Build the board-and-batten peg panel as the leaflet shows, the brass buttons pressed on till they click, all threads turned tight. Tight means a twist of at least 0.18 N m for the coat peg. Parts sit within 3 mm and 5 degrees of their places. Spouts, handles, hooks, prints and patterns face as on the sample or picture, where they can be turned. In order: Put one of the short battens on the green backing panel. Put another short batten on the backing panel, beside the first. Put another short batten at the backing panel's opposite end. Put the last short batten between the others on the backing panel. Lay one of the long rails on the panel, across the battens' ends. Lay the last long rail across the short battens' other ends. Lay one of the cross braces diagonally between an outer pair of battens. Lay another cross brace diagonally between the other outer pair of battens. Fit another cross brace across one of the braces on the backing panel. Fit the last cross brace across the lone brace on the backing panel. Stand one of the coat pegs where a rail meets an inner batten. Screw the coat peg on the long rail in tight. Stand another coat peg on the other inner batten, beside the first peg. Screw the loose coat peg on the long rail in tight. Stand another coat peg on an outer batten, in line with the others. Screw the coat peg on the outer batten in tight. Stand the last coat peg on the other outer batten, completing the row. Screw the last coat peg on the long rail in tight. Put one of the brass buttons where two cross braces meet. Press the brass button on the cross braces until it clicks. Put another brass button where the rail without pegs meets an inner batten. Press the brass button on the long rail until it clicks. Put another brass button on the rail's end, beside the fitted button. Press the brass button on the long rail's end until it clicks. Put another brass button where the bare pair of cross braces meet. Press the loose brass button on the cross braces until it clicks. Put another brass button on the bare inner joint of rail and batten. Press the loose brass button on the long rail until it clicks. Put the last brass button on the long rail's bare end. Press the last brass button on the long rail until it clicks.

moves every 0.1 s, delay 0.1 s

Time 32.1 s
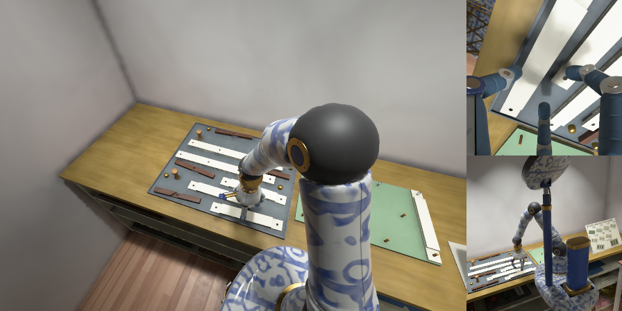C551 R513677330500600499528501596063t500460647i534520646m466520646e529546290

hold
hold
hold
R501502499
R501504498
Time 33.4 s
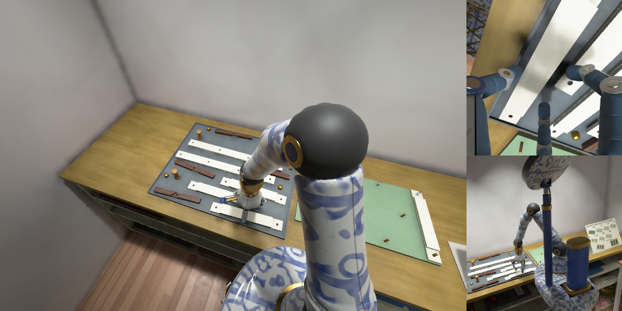C551 R513682329499600500528501596063t500460647i534520646m466520646e529548293

R500506499
R500506500
R500506500
R500505500
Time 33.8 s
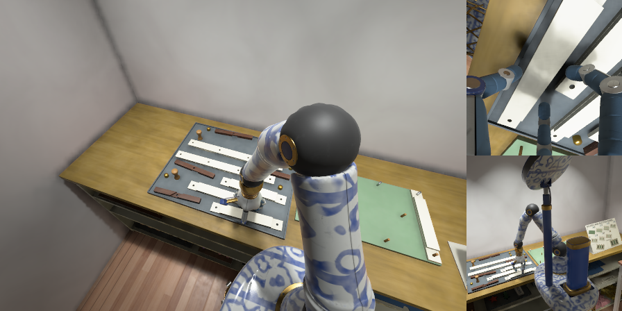C551 R513684329499600500528501596063t500460647i534520646m466520646e528549295

R500505500
R500506500
R500506500
R500505500
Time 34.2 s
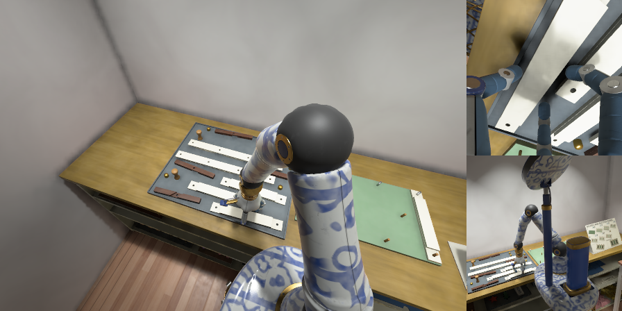C551 R513687329499600500528501596063t500460647i534520646m466520646e527551297

hold
hold
hold
R501501500t500506500i495497500m505497500
Rt500512500i490494500m510494500
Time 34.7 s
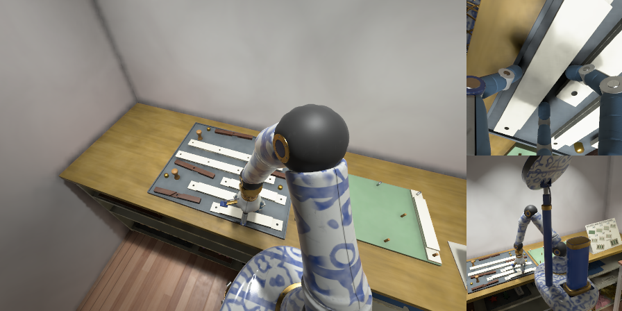C551 R513688329499600500528501596063t500460647i534520646m466520646e527552298

R500501500t500512500i490494500m510494500
R500501500t500502499i498498499m503498499
Rt500508497i492493496m509493496
Rt500515494i484488492m516488492
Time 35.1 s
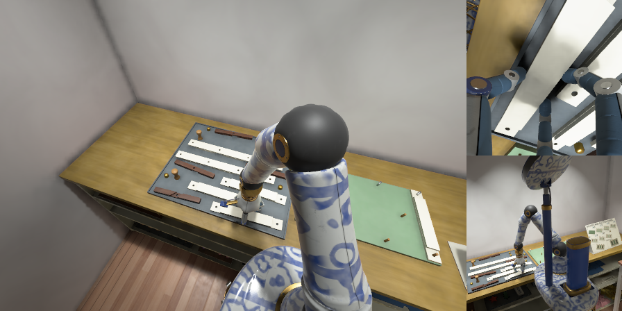C551 R513688329499600500528501596050t500465647i527518647m473518647e527552298

Rt500518494i483487492m517487492
Rt500521493i484486493m515486493
Rt500522492i490486495m509486495
Rt500520493i493486495m507486495
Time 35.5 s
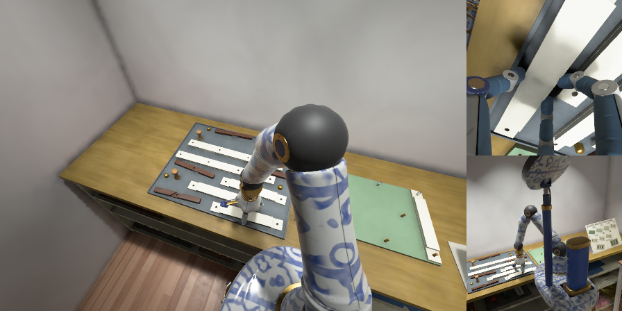C551 R514689329499600500528501596039t500465646i519516643m481516644e527552298

R500498500i494485495m506485495
R500491500
R502483500i495484495m505484495
R513477500500496500500
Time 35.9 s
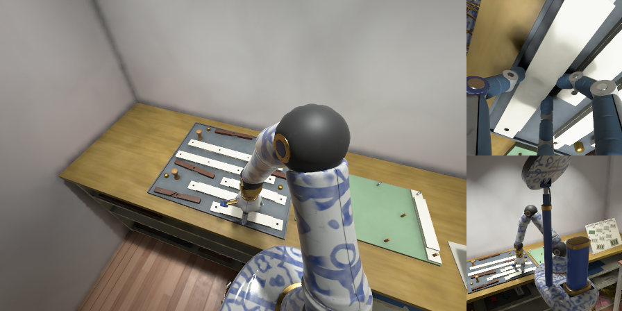C551 R514687329499600500528501596039t500465647i518515644m481515644e527551297

R525475501500492500500t500521493i496484496m504484496
R538478502499488500500i488489493m513489493
R547483502499485499500
R552488502499483499500
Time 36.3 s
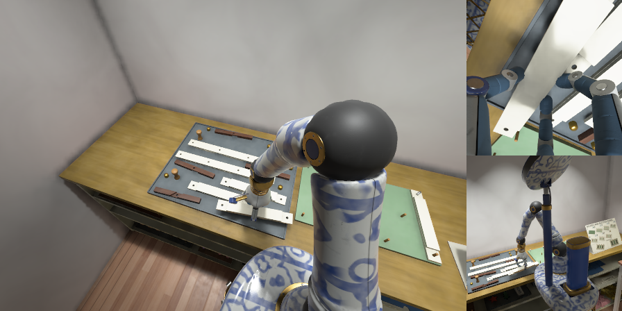C551 R523677330499600499517501598039t500464647i518514644m481514644e536545291

R554491501499483500500i490488494m509489494
R554493502499483500500i493489495m507488495
R553494502499483499500
R552495502499483499500
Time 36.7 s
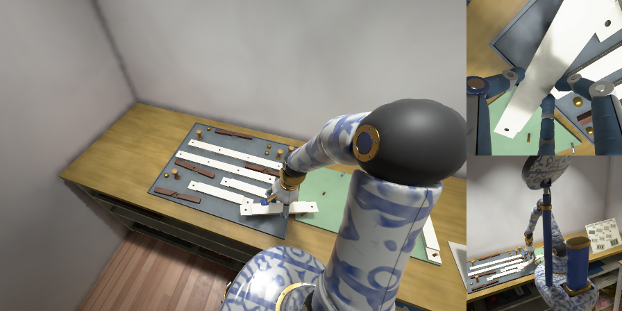C551 R546673330499600498492502600035t500465647i515515643m486515643e549542287

R554495502499482499500
R554497502500482499500i494488495m506487495
R553498501500482499500
R553498501499483499500
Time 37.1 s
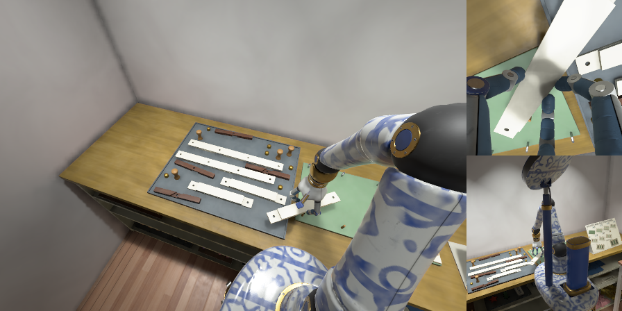C551 R568671331500600498467502594035t500465647i515515643m486515643e560543286

R554498502499483499500
R553499502499483499500i494487495m505486495
R552499502500483498500
R553500502500482498500i492489495m508489495
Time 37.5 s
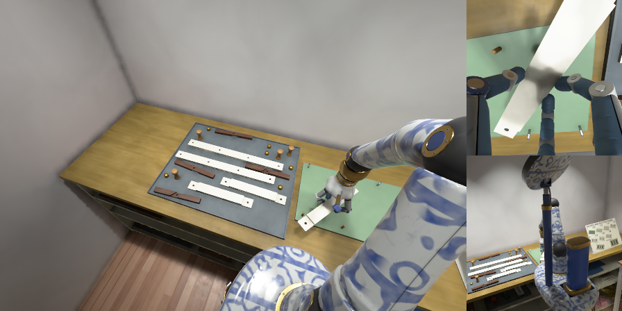C551 R588671332501600497447503584035t500465647i515515643m486515643e572546286

R553501501500482499500
R553501502500483499500
R554501502500483499500
R553502502499483499500
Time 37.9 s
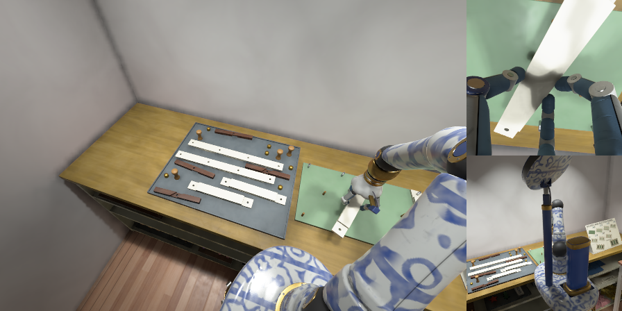C551 R614671333503600497424504565035t500465647i515515643m486515643e584551285

R552503502499482498500
R551504502500483498500
R547505501500485499500
R534509501500489499500
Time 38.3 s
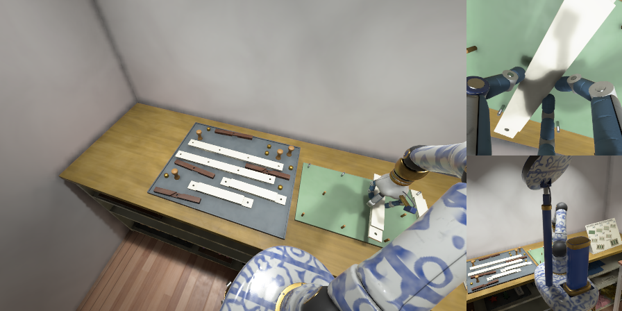C551 R637673334504600497410505544035t500465647i515515643m486515643e596560284

R521512501501493499500
R509509501501496499500
R503505501
R499502501500500499500
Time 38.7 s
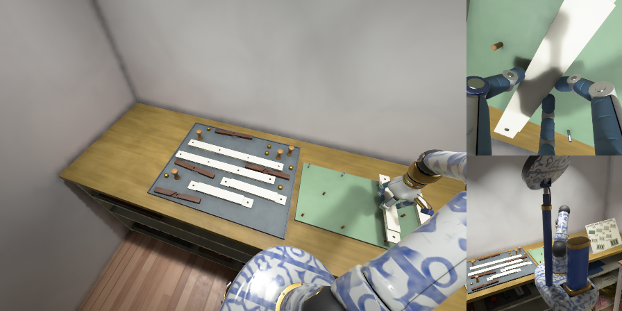C551 R647677334505600498406505533035t500465647i515515643m486515643e603566284

hold
hold
hold
R500501500
R500503499
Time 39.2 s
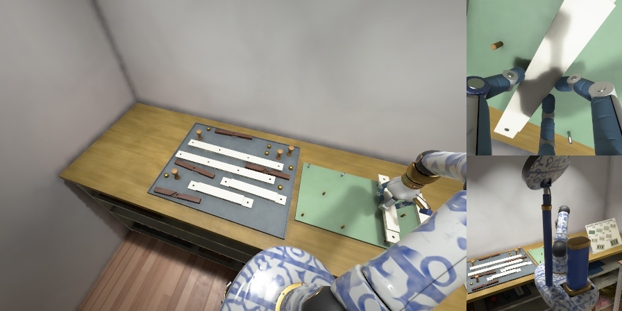C551 R647677334506600498406506533035t500465647i515515643m486515643e603567285

R500505499499500499500
R499505499
R499505500
R500505500
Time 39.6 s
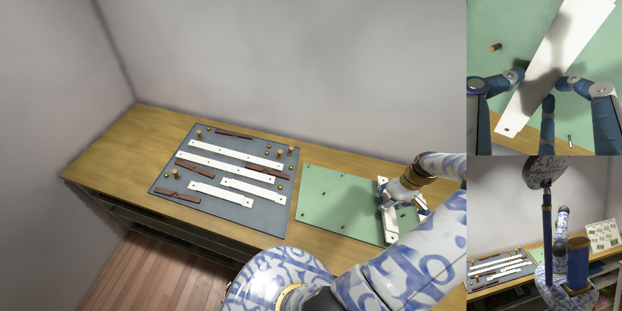C551 R647679334507600497406507533035t500465647i515515643m486515643e603567286

R500505500
R500505500
R500505500
R500506500
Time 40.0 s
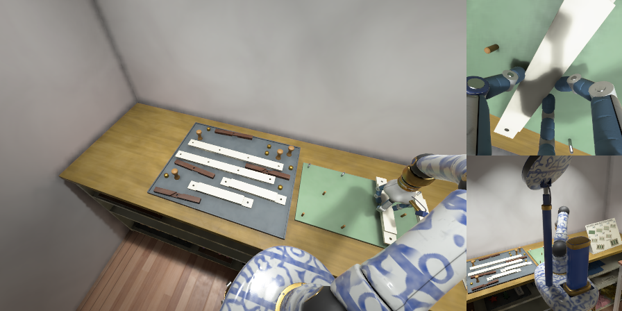C551 R647681334507600497406507533035t500465647i515515643m486515643e604569286

R500506500
R500506499
R500505500
R500505500
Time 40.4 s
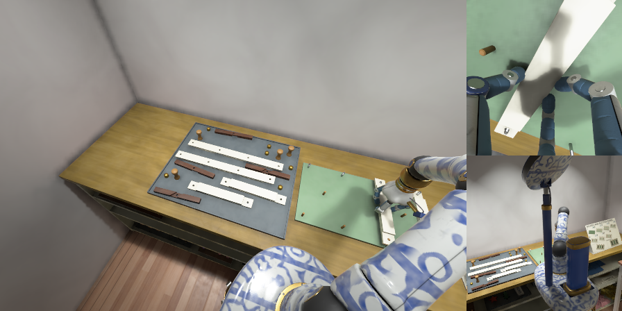C551 R647684334506600497406507533035t500465647i514515643m486515643e604570287

R500505500
R500505499
R500505499i493488495m506488495
R500504500
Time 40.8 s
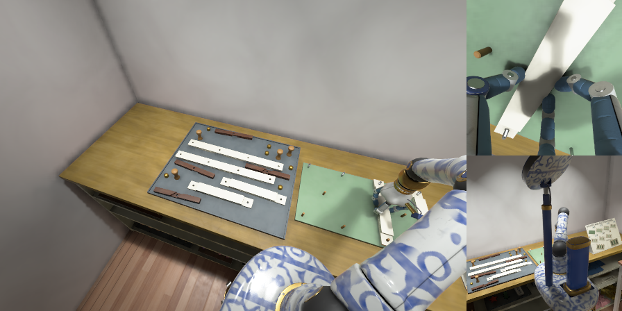C551 R647687334507600497406507533035t500465647i514515643m486515643e605571288

hold
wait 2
Rt500514496i495493497m505493497
R500498500t500503499i499498499m501498499
Rt500499500i501500500m499500500
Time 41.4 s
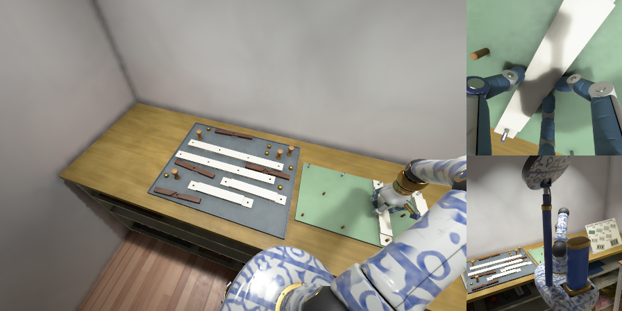C551 R647688334507600497406507533035t500465647i514515643m486515643e605572288

Rt500499500i502500500m498500500
Rt500498500i502501500m498501500
Rt500498500i502501500m498501500
Rt500494500i511504502m489504502
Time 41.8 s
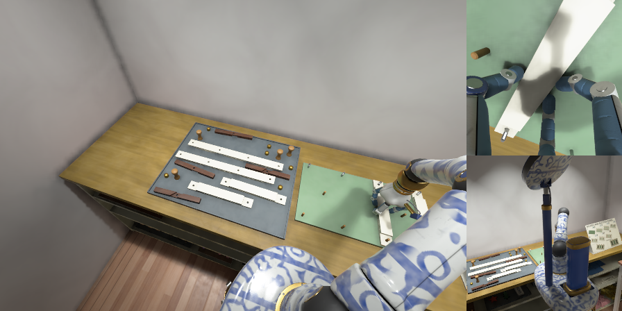C551 R647688334507600497406507533039t500462647i515516643m485516643e605572288

R499497500t500493500i518505503m481505503
R496489500500501501500t500496500m483504503
R491480501500502501500t500502500i509501502m491501502
R479475502500506500500t500502500i505500501m495500501
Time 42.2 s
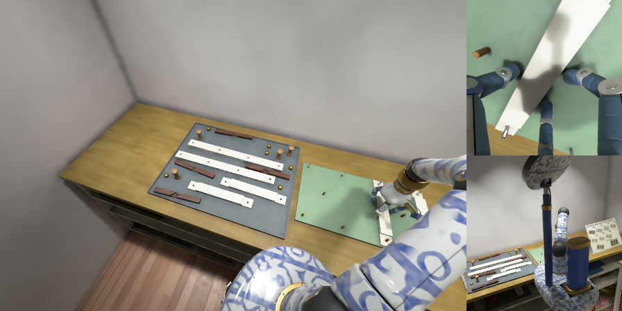C551 R646686334506600497406507533062t500456647i530521645m470521646e604570287

R467475504500509500500t500502500
R457478506500512501500i502500500
R452482506500514501500
R449486506500514501500m499500500
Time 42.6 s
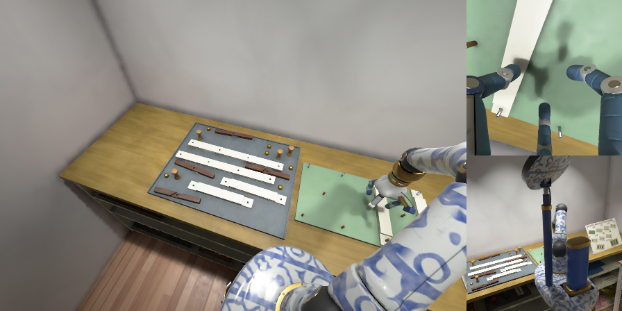C551 R637676335506600497410507542066t500458647i535520646m465521647e595560287

R448489507500514501500i501500500
R446491507501515501500
R446493507501515501500
R446494506500515502500
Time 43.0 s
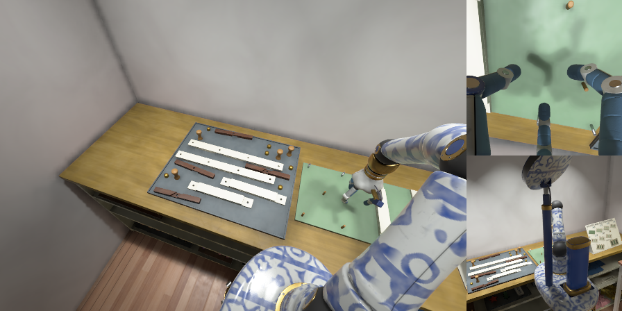C551 R612670338505600497422506562067t500458647i536521646m464521647e582552288

R447495507500515502500
R447497507500515501500
R446497507500515501500
R446498507501515501500
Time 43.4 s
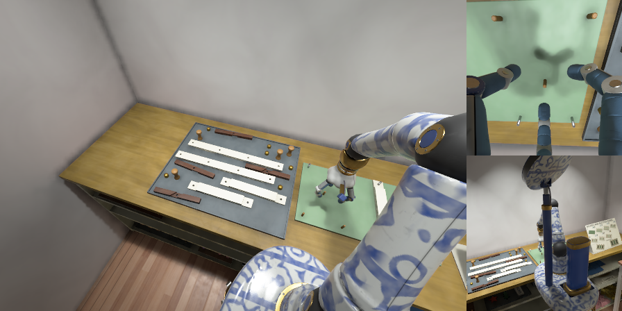C551 R589668341503600496438505578067t500458647i536520646m464521647e570547289

R448499506501515501500
R447500507501515501500
R447500507500515501500
R446501507500515501500
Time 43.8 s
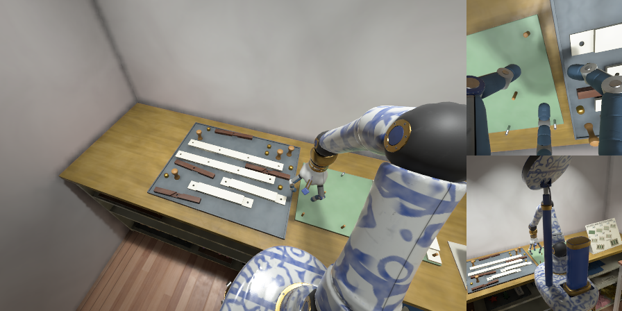C551 R566668344502600497457504590067t500458647i536520646m464520647e560545291

R446501507501515501500
R447502506501514501500
R447502506501515501500
R447503506501515501500
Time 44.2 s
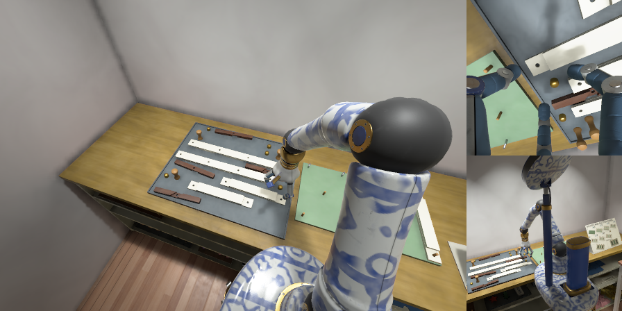C551 R543669346501600497478503597067t500458647i536520646m464520647e549546294

R447504507501515501500
R448505507501515501500
R447505507501515500500
R447506506501514500500
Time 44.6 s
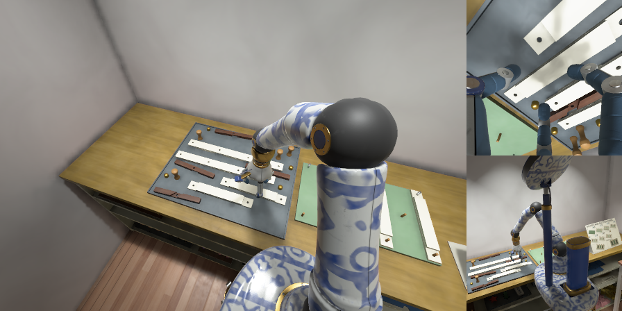C551 R520670349500600498500502600067t500458647i536520646m464520647e537549297

R447507506501514501500
R450509506501514501500
R454510505501513500500
R463512504501510500500
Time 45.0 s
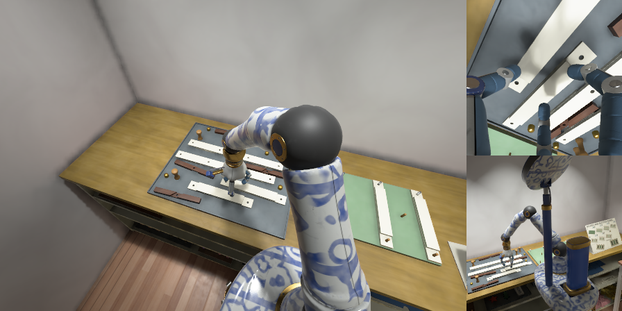C551 R498673352500600499521501598067t500458647i536520646m464520647e524554300

R475512503501507501500
R487508502501504501500
hold
hold
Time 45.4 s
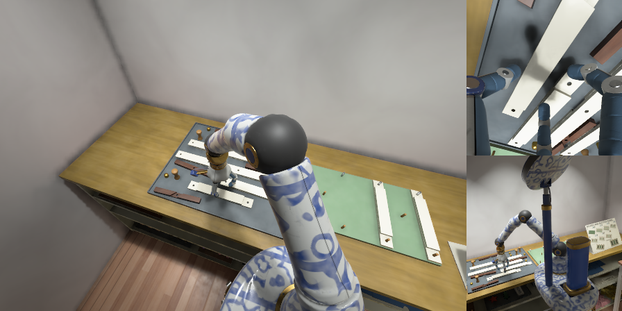C551 R486678353500600500532500595067t500458647i536520646m464520647e517560302

hold
hold
R501505500
R501510499
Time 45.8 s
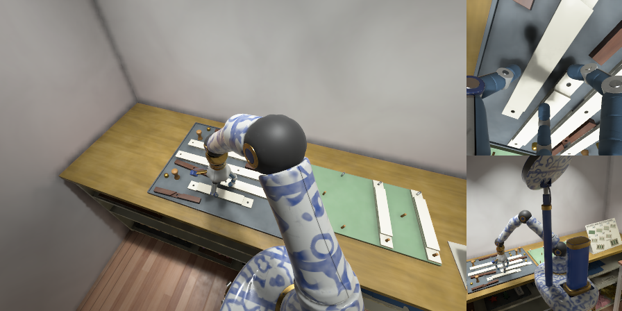C551 R486678353500600500532500595067t500458647i536520646m464520647e517559302

R500514499
R500515499
R500516500
R501516500
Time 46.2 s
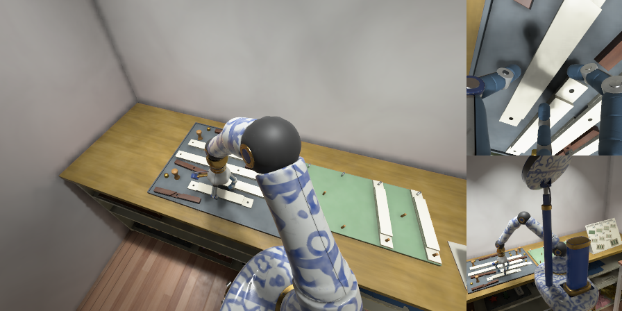C551 R486684353500600500532500595067t500458647i536520646m464520647e515562305

R500512500
R500507500t500503500i498499500m503499500
R500504500t500509500i493496500m507496500
R500503500t500513500i490494500m510494500
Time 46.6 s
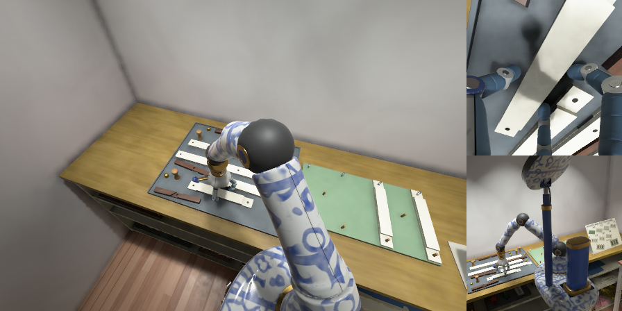C551 R486689353500600500532500595066t500459647i536520646m465520647e514565307

Rt500512500i490494500m510494500
Rt500504499i498498500m504498499
Rt500510496i491493496m510492495
Rt500517493i484488492m517487491
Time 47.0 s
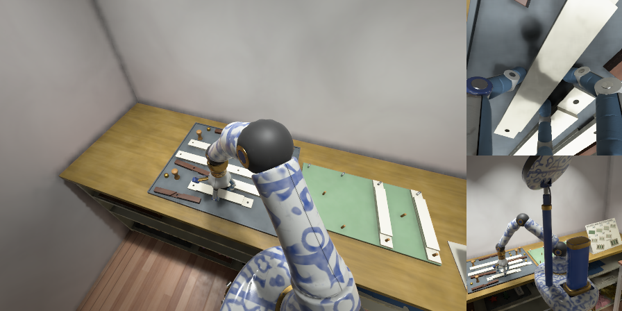C551 R486689353500600500532500595052t500466648i529518647m472518647e514566307

Rt500519492i482487491m518486491
R501500500500500500500t500522492i485486493m515486493
Rt500521493i491487496m509486496
Ri495486496m506486496
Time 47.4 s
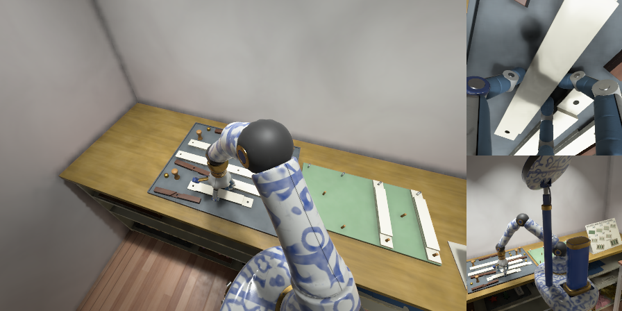C551 R486690353500600500532500595040t500466646i520516643m481516643e514566307

R500498500m506485496
R503491500500501500500i495485496m505484495
R507484500500504500500
R517480501500508500500i496485496m504484496
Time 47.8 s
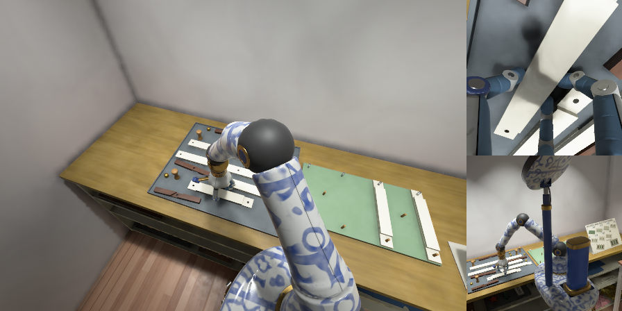C551 R487689353500600500532501595040t500465647i519515644m481516644e515565306

R526479501499512500500
R533481501499515501500i497485496m503484496
R537485501499518500500
R539489501499519500500t500523492i499485496m502484496
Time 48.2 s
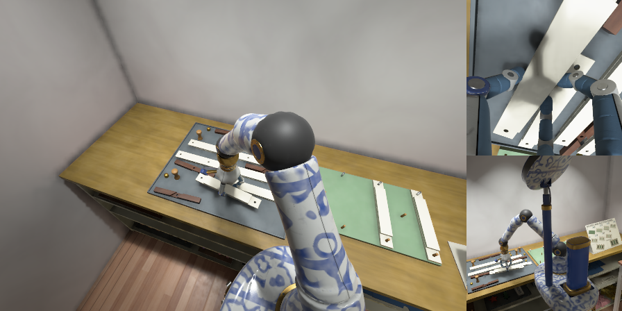C551 R497680353499600499548501588040t500464647i519514644m481515644e521558303

R539491501499519500500
R539493502500518500500i500484497m501484496
R539495501500518500500
R539495502499519500500
